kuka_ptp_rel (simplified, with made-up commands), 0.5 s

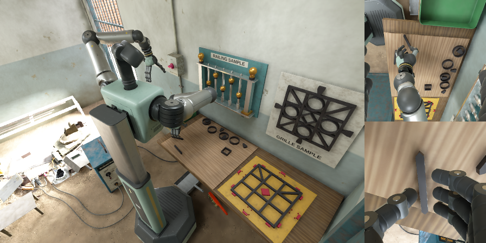R joints 78 3 -111 101 -71 -16 -7, 359 37 65, 0 0 -100, -97 -25 1, 17, tips 0 -19 144, 23 16 146, 0 17 146, -23 16 146. L joints -17 135 40 119 -63 45 -33, 444 247 487, 5 -18 -98, 98 -17 8, 126, tips 0 76 145, 23 -74 147, 0 -74 147, -23 -74 147. Torso joints 841. Base. Camera -403 -732 1058, 57 53 -63, 61 -78 -10

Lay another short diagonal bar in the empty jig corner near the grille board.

R: PTP_REL {A1 -1.49, A2 -2.24, A3 -0.59, A4 -3.50, A5 0.61, A6 -0.21, A7 -0.89}
R: GRIP(17.5)
L: PTP_REL {A1 0.03, A2 -0.06, A3 -0.06, A4 0.00, A5 -0.03, A6 -0.01, A7 -0.08}
